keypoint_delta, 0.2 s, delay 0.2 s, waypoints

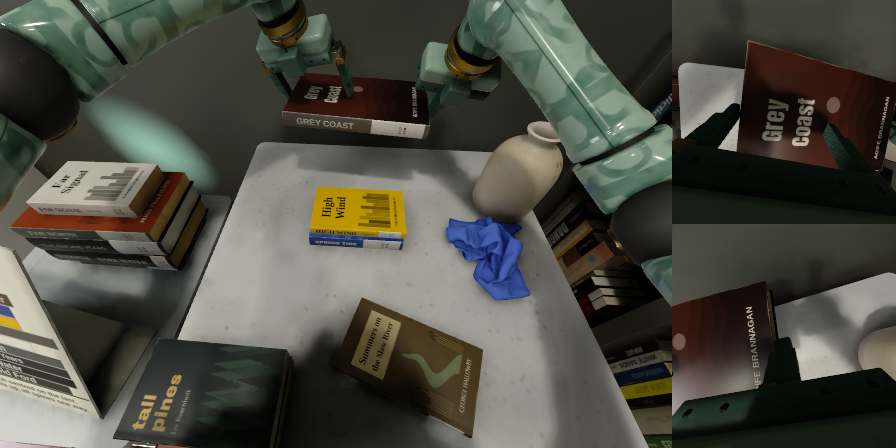R 177 268 485, -6 87 49, 99 12 -9, 0. L -33 252 516, 30 90 30, 94 -24 -23, 110. Base. Head 9 52. Camera 1189, 0 78 62, 100 0 0

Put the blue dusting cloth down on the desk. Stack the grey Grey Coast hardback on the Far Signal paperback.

R420474458499498504499500502 L434474476510492480519503501 B500500500 E497500
